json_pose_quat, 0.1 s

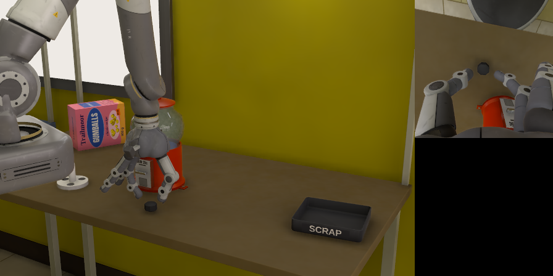R 408 50 51, 0 0 -100, -47 88 0, 46, tips 0 -36 176, 30 116 164, 0 33 178, -30 114 166. Camera -275 -1084 591, 58 76 -29, 79 -61 -1
{"arm": {"position": [0.408, 0.050, 0.051], "rotation": [0.001, 0.241, -0.970, 0.002], "gripper": 0.046, "thumb": [0.000, -0.036, 0.176], "index": [0.030, 0.116, 0.164], "middle": [0.000, 0.033, 0.178], "ring": [-0.030, 0.114, 0.166]}}

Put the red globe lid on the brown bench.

{"arm": {"position": [0.409, 0.056, 0.091], "rotation": [0.001, 0.228, -0.974, 0.002], "gripper": 0.047, "thumb": [0.000, -0.036, 0.175], "index": [0.030, 0.121, 0.160], "middle": [0.000, 0.034, 0.178], "ring": [-0.030, 0.124, 0.158]}}
